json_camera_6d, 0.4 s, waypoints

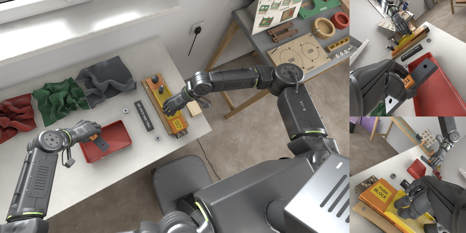R -4 -23 819, -15 27 95, -86 44 -26, 40, tips 13 13 104, 18 66 105, 3 65 105, -10 66 102, -23 68 91. L -323 78 727, -15 27 95, -73 62 -29, 28, tips 13 -19 104, 17 -60 105, 3 -60 105, -11 -58 102, -23 -56 92. Base. Camera 866, 15 -27 -95
{"right": {"position": [-0.004, -0.023, 0.819], "rotation": [0.489, 0.857, -0.162, -0.858, 0.440, -0.263], "gripper": 0.040, "thumb": [0.013, 0.013, 0.104], "index": [0.018, 0.066, 0.105], "middle": [0.003, 0.065, 0.105], "ring": [-0.010, 0.066, 0.102], "little": [-0.023, 0.068, 0.091]}, "left": {"position": [-0.323, 0.078, 0.727], "rotation": [0.668, 0.737, -0.105, -0.730, 0.621, -0.287], "gripper": 0.028, "thumb": [0.013, -0.019, 0.104], "index": [0.017, -0.060, 0.105], "middle": [0.003, -0.060, 0.105], "ring": [-0.011, -0.058, 0.102], "little": [-0.023, -0.056, 0.092]}, "base": [0.000, 0.000, 0.000]}

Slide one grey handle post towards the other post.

{"right": {"position": [-0.005, -0.023, 0.819], "rotation": [0.489, 0.857, -0.162, -0.859, 0.440, -0.263], "gripper": 0.040, "thumb": [0.013, 0.013, 0.104], "index": [0.018, 0.066, 0.105], "middle": [0.003, 0.065, 0.105], "ring": [-0.010, 0.066, 0.102], "little": [-0.023, 0.068, 0.091]}, "left": {"position": [-0.443, 0.153, 0.730], "rotation": [0.779, 0.624, -0.053, -0.608, 0.733, -0.306], "gripper": 0.014, "thumb": [0.014, -0.046, 0.094], "index": [0.017, -0.044, 0.100], "middle": [0.003, -0.051, 0.102], "ring": [-0.011, -0.053, 0.101], "little": [-0.023, -0.056, 0.092]}, "base": [0.000, 0.000, 0.000]}
